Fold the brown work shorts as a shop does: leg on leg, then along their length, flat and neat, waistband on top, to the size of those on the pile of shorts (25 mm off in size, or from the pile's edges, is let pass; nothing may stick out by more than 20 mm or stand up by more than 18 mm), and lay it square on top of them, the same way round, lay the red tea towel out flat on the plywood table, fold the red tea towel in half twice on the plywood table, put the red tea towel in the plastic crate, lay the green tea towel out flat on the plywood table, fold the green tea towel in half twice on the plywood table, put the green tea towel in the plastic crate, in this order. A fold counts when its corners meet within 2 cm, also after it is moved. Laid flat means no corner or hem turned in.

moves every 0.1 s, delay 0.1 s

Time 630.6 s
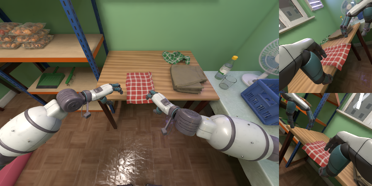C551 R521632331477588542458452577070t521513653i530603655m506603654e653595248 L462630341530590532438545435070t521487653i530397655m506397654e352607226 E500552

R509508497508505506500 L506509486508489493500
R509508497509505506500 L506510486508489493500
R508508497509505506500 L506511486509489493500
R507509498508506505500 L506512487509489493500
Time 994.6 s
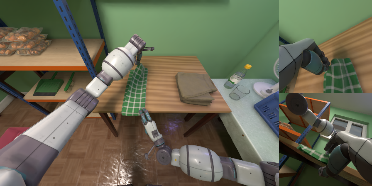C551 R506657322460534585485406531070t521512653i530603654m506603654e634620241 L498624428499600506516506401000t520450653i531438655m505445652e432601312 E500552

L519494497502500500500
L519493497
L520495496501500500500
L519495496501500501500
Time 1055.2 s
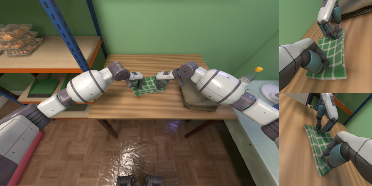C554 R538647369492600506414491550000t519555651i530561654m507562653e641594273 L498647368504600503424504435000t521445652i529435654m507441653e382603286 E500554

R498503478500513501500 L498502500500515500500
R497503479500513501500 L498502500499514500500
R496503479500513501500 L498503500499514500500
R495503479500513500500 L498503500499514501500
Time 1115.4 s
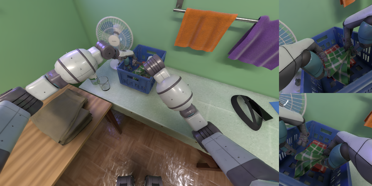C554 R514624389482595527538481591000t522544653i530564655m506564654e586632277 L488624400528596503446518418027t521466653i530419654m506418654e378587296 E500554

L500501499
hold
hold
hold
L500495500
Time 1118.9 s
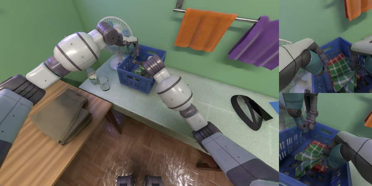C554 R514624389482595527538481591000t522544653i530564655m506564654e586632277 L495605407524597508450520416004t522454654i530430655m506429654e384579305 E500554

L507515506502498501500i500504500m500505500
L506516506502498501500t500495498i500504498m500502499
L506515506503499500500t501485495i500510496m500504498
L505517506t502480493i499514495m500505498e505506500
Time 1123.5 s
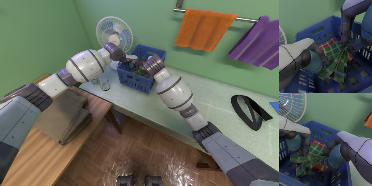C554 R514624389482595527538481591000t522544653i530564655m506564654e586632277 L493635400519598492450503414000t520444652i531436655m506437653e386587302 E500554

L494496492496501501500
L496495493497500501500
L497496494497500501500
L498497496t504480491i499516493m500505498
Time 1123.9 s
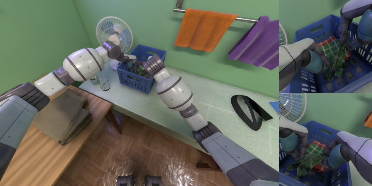C554 R514624389482595527538481591000t522544653i530564655m506564654e586632277 L490633396518597486449498414000t520444652i531436655m506437653e384586301 E500554

L499499498t503485494i499512495m500503499
L500500499499500500500t502491496i499508497m500501500
Lt501497498i498504498m500499500
Lt500501499i499501499m499498500
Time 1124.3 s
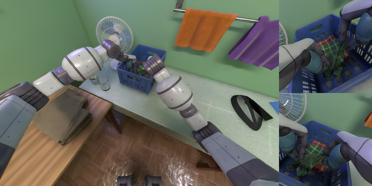C554 R514624389482595527538481591000t522544653i530564655m506564654e586632277 L490632395518597485449496414000t520445652i532435655m506437654e384585301 E500554

Lt500501500i500501500m499498501
L500498501i500501500m500499501
L500492502e499494503
L500486503e498491504
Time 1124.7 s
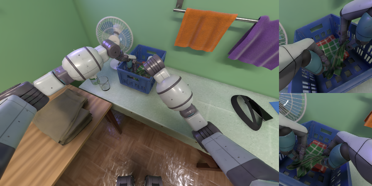C554 R514624389482595527538481591000t522544653i530564655m506564654e586632277 L490632395518597484449495414000t519448652i531435655m505434654e384585301 E500554

L500479504t501499499e499489505
L499475504
L498473503501501500500t501498499
L497473502501501499500m500501500
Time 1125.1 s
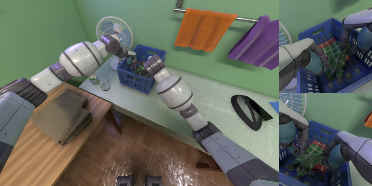C554 R514624389482595527538481591000t522544653i530564655m506564654e586632277 L490625396518597484449495414000t520448652i531435655m505435654e384581303 E500554

L497473501t501498500
L496472501
L496472500500500499500
L495473500i499502499e494487502
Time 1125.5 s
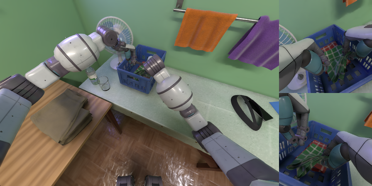C554 R514624389482595527538481591000t522544653i530564655m506564654e586632277 L488614397518597485448497415000t520448652i531435655m505435655e382577304 E500554

L494476500500500499500e494487501
L494476500500501499500
L493477498501503498500
L492480496502504498500
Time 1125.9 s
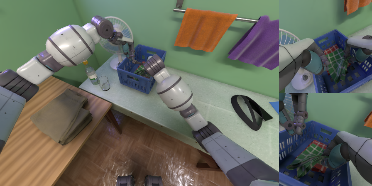C554 R514624389482595527538481591000t522544653i530564655m506564654e586632277 L486603397520597486448498415000t519448652i531435655m505435655e380572305 E500554

L489480494503504498500
L487480492503505498500
L484482489503505497500
L483483487503505497500
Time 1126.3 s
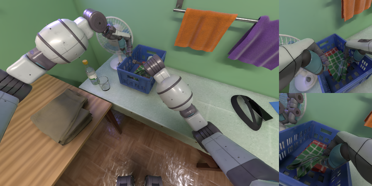C554 R514624389482595527538481591000t522544653i530564655m506564654e586632277 L482595395521597488443503418000t519448652i531435655m505435655e376570302 E500554

L481484485503505497500
L481485484502505498500
L481487484502505498500
L483489486502504498500
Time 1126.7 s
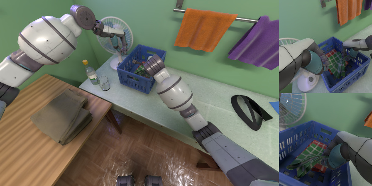C554 R514624389482595527538481591000t522544653i530564655m506564654e586632277 L475588389524597491437509423000t519448652i531435655m505435655e368569296 E500554

L486492489501503498500
L491495492500502499500
hold
L499500499500501500500
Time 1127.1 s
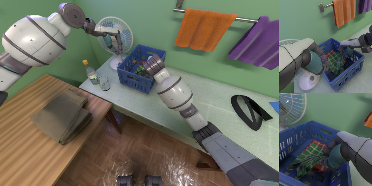C554 R514624389482595527538481591000t522544653i530564655m506564654e587632277 L469584385526596492434512426000t519448652i531435655m505435655e363569291 E500554

hold
L500500500
hold
R499501500498500500500
R498502500496501499500
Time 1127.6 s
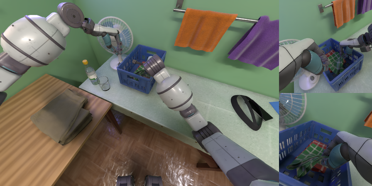C554 R514624389482595527538481591000t522544653i530564655m506564654e586632277 L469584384526596492434512426000t519448652i531435655m505435655e362568290 E500554

R496504500495502499500
R496504499494502498500
R496505499493502498500
R497504499493502498500 Li500501500
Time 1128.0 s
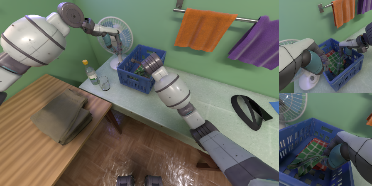C554 R513626388484596521539487591000t522544653i530564655m506564654e583631280 L469584384526596492434512426000t519448652i531435655m505435655e362568290 E500554

R496505499493502498500
R497505499494502498500
R497505498494502498500
R497505498493502498500 Li500502499
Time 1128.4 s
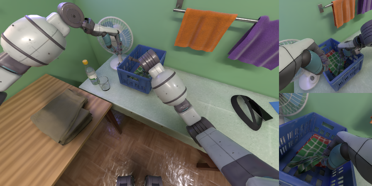C554 R512628388487598513542494591000t522544653i530564655m506564654e579630283 L469584384526596492434512426000t519448652i531435655m505435655e362568290 E500554

R497505498493502497500e493495510
R498506498493502497500e494495509 Le499496500
R499506498494502498500e495496507
R499505499495501498500
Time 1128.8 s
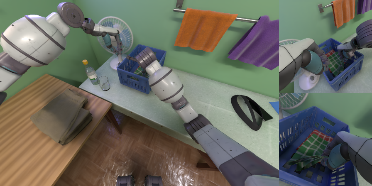C554 R511630386491600504544501590000t522544653i530564655m506564654e576628287 L469584384526596492434512426000t519448652i531435655m505435655e362568290 E500554

R499504499496501499500
R499502499497501499500
hold
hold
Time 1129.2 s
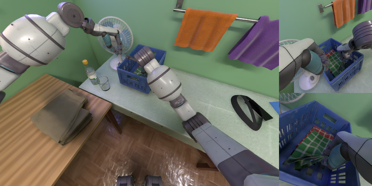C554 R511632386493600498546505589000t522544653i530564655m506564654e574627288 L469584384526596492434512426000t519448652i531435655m505435655e362567290 E500554

Lt501498500
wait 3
R499501500 Lm501501499
R499503500499500500500
R499504499498500500500
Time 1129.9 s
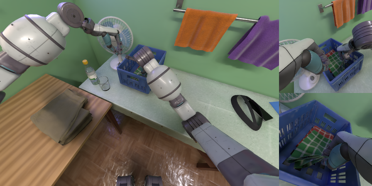C554 R511632385493600498546505589000t522544653i530564655m506564654e574627288 L469584384526596492434512426000t520448652i531435655m506435654e362567290 E500554

R499505499497500500500 Lt501498499
R499505498497500500500e501498503
R499505498497500500500e505495505
R500504499497501500500e507493506
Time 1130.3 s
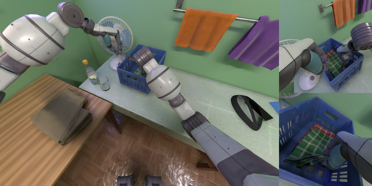C554 R510634385493600494546509588000t522544653i530564655m506564654e573627289 L469584384526596492434512426000t520448652i531435655m506435654e362567290 E500554

R499504499497501501500e506494506
R499504499e504496503
R500503499498500500500e501499501
hold
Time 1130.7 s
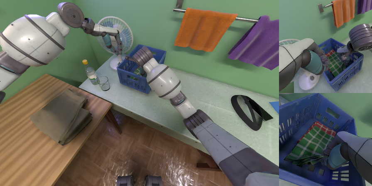C554 R510636384492599491546512588000t522544653i530564655m506564654e576625291 L469584384526596492434512426000t520448652i531435655m506435654e362568290 E500554

hold
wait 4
R499501500
R499502499499500500500
R500504499498500500500
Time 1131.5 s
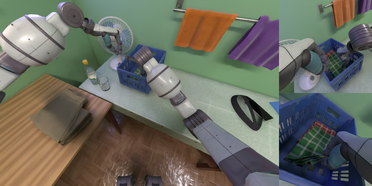C554 R510636384493599490546512588000t522544653i530564655m506564654e575625291 L469584384526596492434512426000t520448652i531435655m506435654e362567290 E500554

R500505498498501500500
R500506498498501500500 Lt501497500
R500505498497500500500
R500505499497500500500
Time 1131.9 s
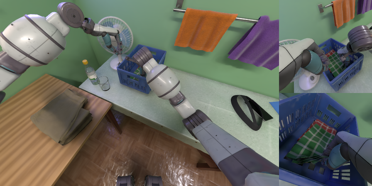C554 R510638383493599487547515587000t522544653i530564655m506564654e575625290 L469584384526596492434512426000t520448652i531435655m506435654e362567290 E500554

R500505498497500500500 Li499503499
R500506498
R500505498498500500500
R500505498498500500500 Lt501498499
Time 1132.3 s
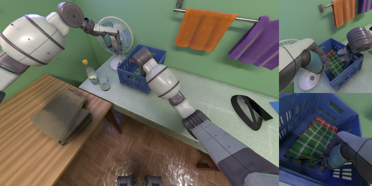C554 R510640382493598484547518586000t522544653i530564655m506564654e574625290 L469584384526596492434512426000t520448653i530435655m506435654e362567290 E500554

R501505498497500500500
R501505498
R501504498498500500500 Li500502499
R501503499
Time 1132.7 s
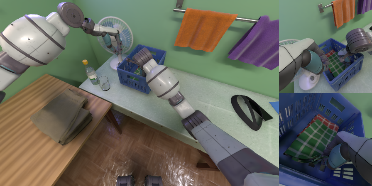C554 R510642381493598481547521586000t522544653i530564655m506564654e574626290 L469584384526596492434512426000t519448652i530435655m506435654e362567290 E500554

R501503499499501501500
Li500502500
R500501499499500500500
hold
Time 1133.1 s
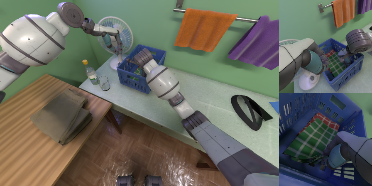C554 R510643381492597479548522585000t522544653i530564655m506564654e574626290 L469584384526596492434512426000t520448652i531434655m506435654e362567290 E500554

hold
Re503498502
R499500500e514490508
Re525481514
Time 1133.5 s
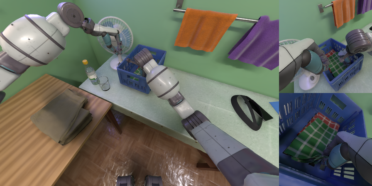C554 R510643381492597479547522585000t522544653i530564655m506564654e574626290 L469584384526596492434512426000t520448652i531435655m506435654e362567290 E500554

Re530476517
Re529474517
Re528472517
R500498501e526470517
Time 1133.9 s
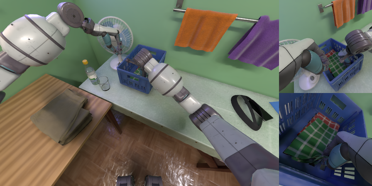C554 R510643381493597479547522585000t522544653i530564655m506564654e584617296 L469584384526596492434512426000t520448652i531435655m506435654e362567290 E500554

Re524469517
R500499501500500501500e522469516
R501500500e515479510
hold
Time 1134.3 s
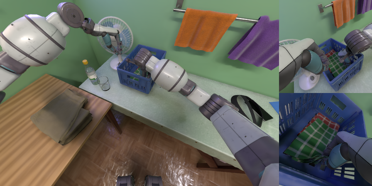C554 R510643381493598479547522585000t522544653i530564655m506564654e594605303 L469584384526596492434512426000t520448652i531435655m506435654e362567290 E500554

hold
hold
hold
R501500499499500498500
R502501499499500497500
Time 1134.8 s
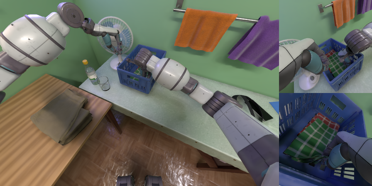C554 R511643381492597479547522585000t522544653i530564655m506564654e596603304 L469584384526596492434512426000t520448652i531435655m506435654e362567290 E500554

R503501498499501496500
R504501498498501496500
R503501498498501495500
R504501498498501495500
